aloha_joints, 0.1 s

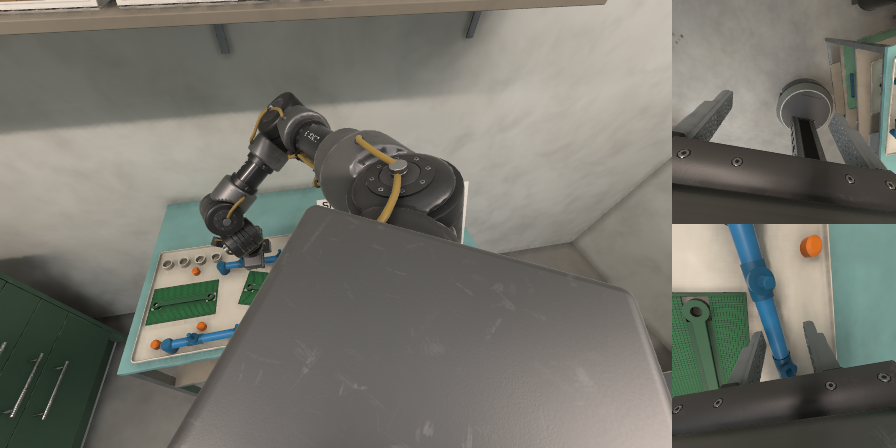R joints 73 46 -113 105 -70 -40 122, 444 -408 67, 19 -33 -93, 46 -81 38, 44. L joints 125 38 -126 101 -73 24 148, 529 333 390, 0 0 -100, 0 -100 0, 110. Torso joints 929. Base. Head -70 51. Camera 77 -70 759, 22 -59 -78, -94 -34 0
[2.186, 0.662, -2.196, 1.763, -1.266, 0.424, 2.586, 1.00, 1.270, 0.802, -1.980, 1.833, -1.218, -0.693, 2.135, 0.40, 0.929, 0.000, 0.000, 0.000, -1.221, 0.888]

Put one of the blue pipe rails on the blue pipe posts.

[2.187, 0.663, -2.195, 1.764, -1.267, 0.424, 2.586, 1.00, 1.232, 0.781, -2.011, 1.772, -1.130, -0.708, 2.081, 0.40, 0.929, 0.000, 0.000, 0.000, -1.220, 0.888]
